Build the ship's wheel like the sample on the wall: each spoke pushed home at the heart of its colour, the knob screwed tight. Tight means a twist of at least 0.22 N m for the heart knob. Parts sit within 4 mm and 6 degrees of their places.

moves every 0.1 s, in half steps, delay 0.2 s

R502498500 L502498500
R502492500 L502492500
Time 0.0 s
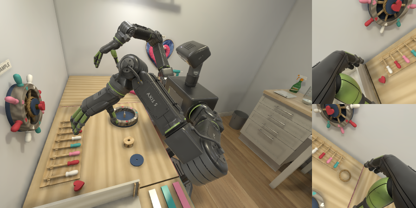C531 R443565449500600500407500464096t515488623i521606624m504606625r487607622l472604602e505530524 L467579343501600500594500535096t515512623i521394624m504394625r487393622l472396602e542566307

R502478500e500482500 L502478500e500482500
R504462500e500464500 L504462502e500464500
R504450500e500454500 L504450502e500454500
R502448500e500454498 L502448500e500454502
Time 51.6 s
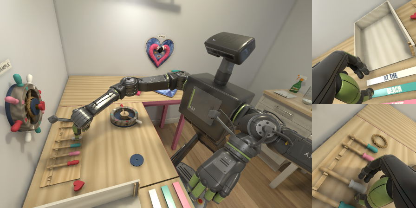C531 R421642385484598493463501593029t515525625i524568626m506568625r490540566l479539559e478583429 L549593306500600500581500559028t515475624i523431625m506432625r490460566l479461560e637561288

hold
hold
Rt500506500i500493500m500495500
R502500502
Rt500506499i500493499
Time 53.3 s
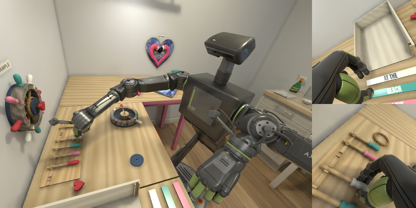C531 R421644385484598493463501593013t515532624i524560626m506561625r490540562l479540556e479584429 L549593306500600500581500559028t515475624i523431625m506432625r490460566l479461560e637561288

R500436534500458500500
R501442550500446500500r500501498l500500498
R501458566498440498500
R502476577498438498500
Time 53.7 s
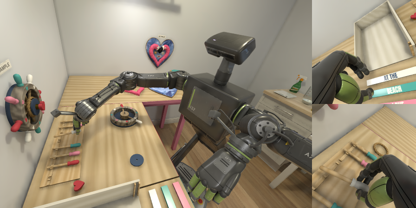C531 R421632388485598490447500585013t515532624i524559626m506561625r491540559l479540553e475576440 L549593305500600500581500559028t515475624i523431625m506432625r490460566l479461560e637561288

R504488579500436500500r499501499l500501499e514488636
R506492579500436500500e529490630
R506496581500438498500e538498623
R504498581500438498500t502516495r500501499e547502613
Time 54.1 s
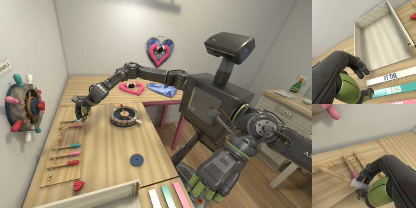C531 R421626404491598485414500552013t514532624i524559626m506561625r490541557l479541552e475572470 L549593306500600500581500559028t515475624i523431625m506432625r490460566l479461560e637561289

R504500581498438500500e554502604
R504498581498438500500
R504500581500436498500
R504498579500438500500
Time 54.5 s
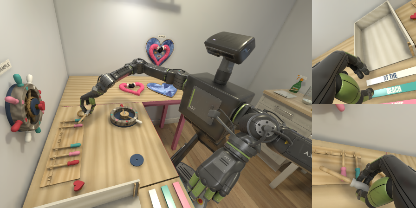C531 R422626421500598482400501507013t514532624i524559626m506561625r490542556l478542551e485572495 L549593306500600500581500559028t515475624i523431625m506432625r490460566l479461560e637561288

R502498575500440500500
R503498573500442500500
R503502571500442500500
R505508569500442500500
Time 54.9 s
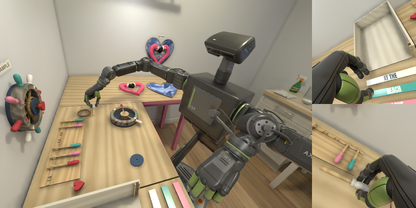C531 R423626439508598484408501462013t514532624i524559626m506561625r490542556l478542551e496572509 L548593306500600500581500559028t515475624i523431625m506432625r490460566l479461560e637561288

R505520567500438500500
R504530563500438500500
R503532549498446502500
R504530535498456502500
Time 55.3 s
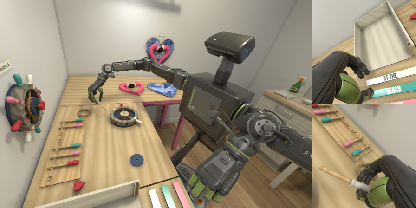C531 R423629454514598489433502426013t514532624i524559626m506561625r490542556l478542551e498573511 L549593306500600500581500559028t515475624i523431625m506432625r490460566l479461560e637561288

R504518519500474500500
hold
hold
hold
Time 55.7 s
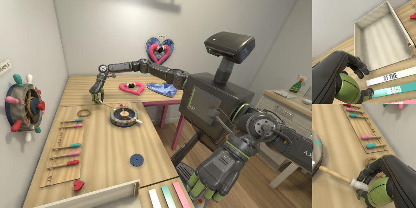C531 R423636463517598493459500409013t514532624i524559626m506561625r490542556l478542551e494575506 L548593306500600500581500559028t515475624i523431625m506432625r490460566l479461560e637561288

hold
R502498500
Rt503516495i498490496r500501499
R504496500
hold
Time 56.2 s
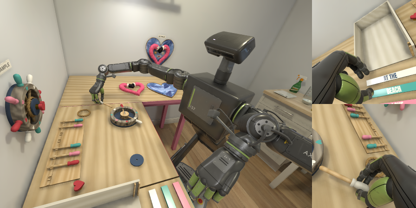C531 R423636463517598493459501409013t514532624i524559626m506561625r490542556l478542551e493575506 L548593306500600500581500559028t515475624i523431625m506432625r490460566l479461560e637561288

R502496500
hold
hold
R500510500
R500524498500502500500
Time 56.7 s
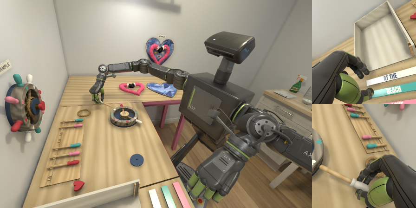C531 R424635463517598493459501409013t515532624i524559625m506561625r490543556l478542551e494575506 L548593306500600500581500559028t515475624i523431625m506432625r490460566l479461560e637561288

R506528497
R513522493
R521510492
R527500489
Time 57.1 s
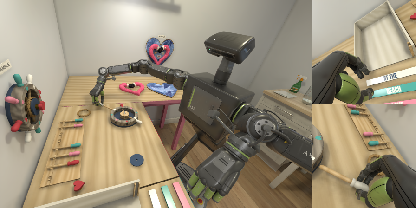C531 R424641462517598493459501409013t515532624i524559625m506561625r490543556l478542551e493576505 L548593306500600500581500559028t515475624i523431625m506432625r490460566l479461560e637561288

R536496484
R544496480
R550498479
R550498479
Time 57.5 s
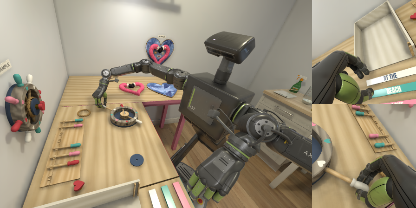C531 R431642459517598493458501409013t515532624i524559625m506561625r490543556l478542551e498575510 L548593306500600500581500559028t515475624i523431625m506432625r490460566l479461560e637561288

R546496481
R538496484
R528498487
R519498492
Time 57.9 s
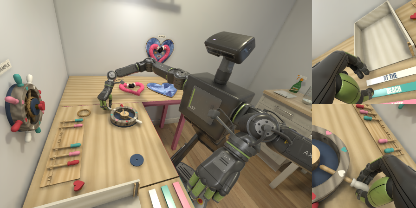C531 R440642455517598493458501409013t515532624i524559625m506561625r490543556l478542551e502573514 L549593306500600500581500559028t515475624i523431625m506432625r490460566l479461560e637561288

R511498495
hold
hold
Rt502513496i498492497m500495498
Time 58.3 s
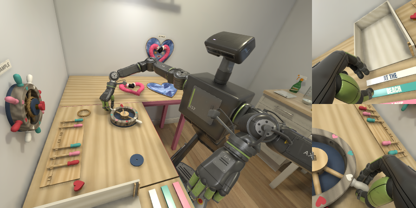C531 R443642454517598493458501409013t515532624i524559625m506561625r490543556l478542551e504573516 L548593306500600500581500559028t515475624i523431625m506432625r490460566l479461560e637561288

Rt501505499i499497499m500498499
Rt500499500i500501500m500501500
Rt500497500i500503500m500503500
Rt500496500i500505500m500505500
Rt500494500i500509500m500507500r500499502l500499503
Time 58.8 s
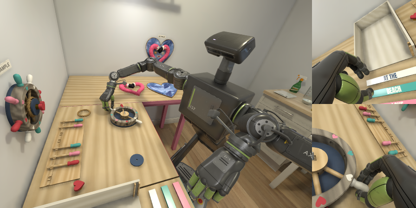C531 R443642454517598493458501409016t515530624i524560626m506562625r490543556l478542551e504573516 L548593306500600500581500559028t515475624i523431625m506432625r490460566l479461560e637561288

Rt500496500i500507500m500504500r500498506
Rt500498500i500504500r500499504l500498506
R502496500r500499507
R500482500l500500503
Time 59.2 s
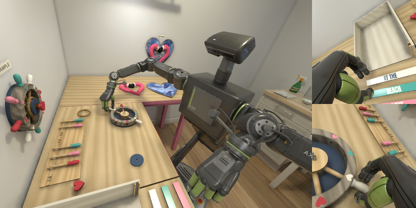C531 R443642454517598493458501409028t515525624i524568625m506568625r490541559l478541554e504573516 L548593306500600500581500559028t515475624i523431625m506432625r490460566l479461560e637561288

R496466500500504500500r500499505l501500502
R491448493500516500500m500501501
R486438482500528500500
R483446472502546502500l500500501
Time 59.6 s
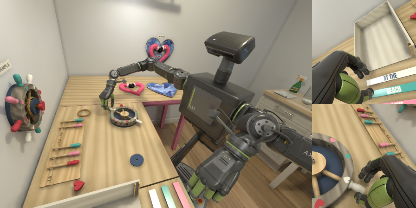C531 R442635453517598492454501411029t515525624i524569625m506568625r490540566l479540558e505572517 L548593306500600500581500559028t515475624i523431625m506432625r490460566l479461560e637561288

R480464464502560502500
R476476459500566500500
R474484455500568500500
R473492453500568500500
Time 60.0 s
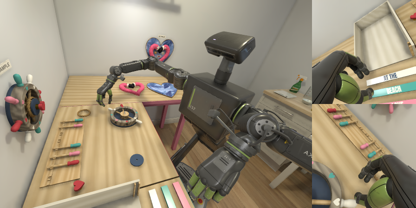C531 R438627447513598488427501432029t515525624i524569625m506569626r490540566l479539559e507571518 L549593306500600500581500559028t515475624i523431625m506432625r490460566l479461560e637561288

R471496453500570502500
R471496453500570502500
R471496453500570502500e443506444 Le502500500
R473496453500570502500e437500431
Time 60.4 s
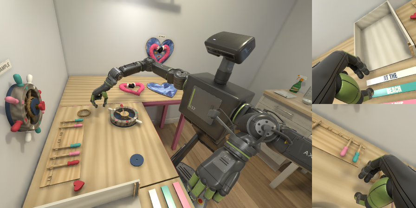C531 R432626437505598483403501477029t515525624i524569625m506569626r490540566l479539559e501573513 L549593306500600500581500559028t515475624i523431625m506432625r490460566l479461560e637561288

R473494453502568502500
R475500453502568500500
R473502451500568500500
R473506453500568502500
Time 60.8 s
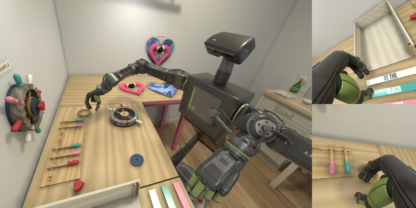C531 R425626426496598483404500528029t515525624i524569625m506569626r490540566l479539559e488574499 L548593306500600500581500559028t515475624i523431625m506432625r490460566l479461560e637561288

R474512455502568502500
R476518457502568500500e466510380
R478522460500566500500
R483522466500558502500
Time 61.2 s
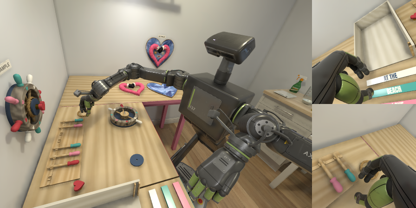C531 R418629415487599489435500576029t515525624i524569625m506569626r490540566l479539559e475577469 L548593306500600500581500559028t515475624i523431625m506432625r490460566l479461560e637561288

R488522477500544502500
R493512489500526500500
hold
hold
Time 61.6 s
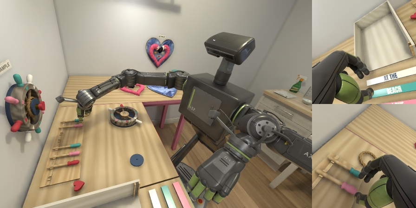C531 R414633409484599494463500593029t515525624i524569625m506569626r490540566l479539559e474580454 L549593306500600500581500559028t515475624i523431625m506432625r490460566l479461560e637561288

hold
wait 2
R500498502
hold
hold
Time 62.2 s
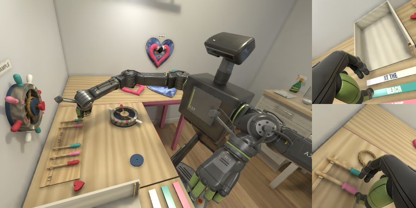C531 R414633409484599494465500594029t515525624i524569625m506569626r490540566l479539559e474580451 L549593306500600500581500559028t515475624i523431625m506432625r490460566l479461560e637561289

R494512499
R488530495500498502500
R490542495
R494542497
R498532500
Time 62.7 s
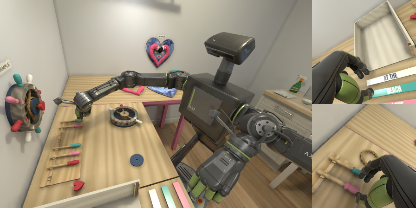C531 R413637409484598494464500593029t515525624i524569625m506569626r490540566l479539559e474582450 L549593306500600500581500559028t515475624i523431625m506432625r490460566l479461560e637561289

R500518502
R502508502
hold
hold
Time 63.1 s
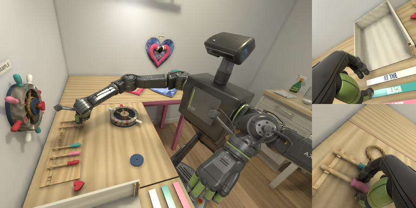C531 R412644409484598494464500593029t515525624i524569625m506569626r490540566l479539559e475586448 L549593306500600500581500559028t515475624i523431625m506432625r490460566l479461560e637561288

hold
Rt500505500i500495500m500495500
hold
Ri500495500m500495500
Rt500504500i500494500m500495500
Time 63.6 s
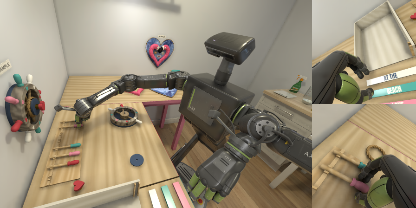C531 R412644409483598494464500593025t515527624i524566626m506567625r490540566l479539559e475586448 L549593306500600500581500559028t515475624i523431625m506432625r490460566l479461560e637561288

Rt500504500i500495500m500495500
Ri500494500m500495500
Rt500501500i499498500m500499500
Rt501508498i499496499m500497499r500500499
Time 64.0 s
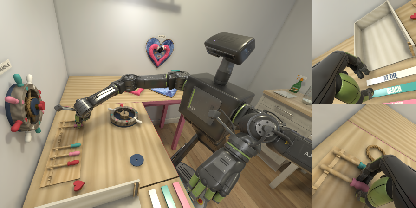C531 R412644409483598494464500593016t515531625i524561626m506562625r490540566l479539559e475586448 L549593306500600500581500559028t515475624i523431625m506432625r490460566l479461560e637561288

Rt502514495i498494497m500495497r500500497l500500497
Rt502518494i498492497m500493497l501500497
R502494500r500500497
R502484502i499490497m499492497r500500497l501501498
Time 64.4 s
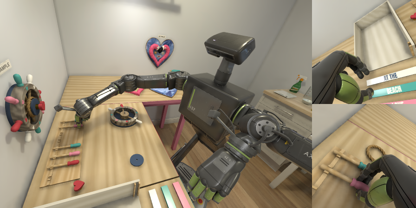C531 R412645409483598494464500593014t515532624i524560626m507561625r490540564l478540558e475586448 L549593306500600500581500559028t515475624i523431625m506432625r490460566l479461560e637561288

R502466504498498500500r500500497l500500498e495478508
R505446507496496498500r500500497l500500498
R522432524492492495500r500500497l500500498
R543428549485484492500
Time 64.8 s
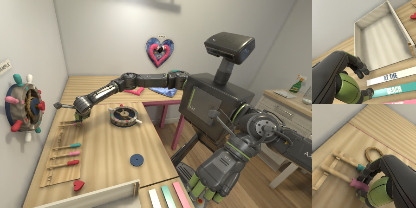C531 R412638409484598492462501593013t515532624i524560626m506561625r490540560l479540555e474582450 L548593306500600500581500559028t515475624i523431625m506432625r490460566l479461560e637561289

R563440571481480490500r500501498l500501498
R578466586479478490500
R585488593479476488500e551486650
R587496593479476486500r499501498l500501499
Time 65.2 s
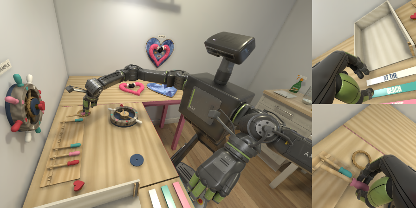C531 R422627419491598480452513587013t515532624i524560626m506561625r491540558l479541553e476578469 L549593306500600500581500559028t515475624i523431625m506432625r490460566l479461560e637561289

R587498591480476484500
R587500591482476482500
R587500593482476482500r500502499
R587500593482476482500
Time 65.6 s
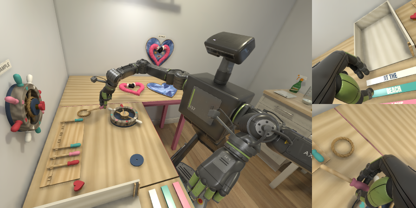C531 R441626439505594465440530574013t515532624i524560626m506561625r490541556l478542551e489575501 L548593306500600500581500559028t515475624i523431625m506432625r490460566l479461560e637561289

R587500591486476484500
R587498589487476487500e618478564
R587498589491476489500e623486553
R586498587497476494500
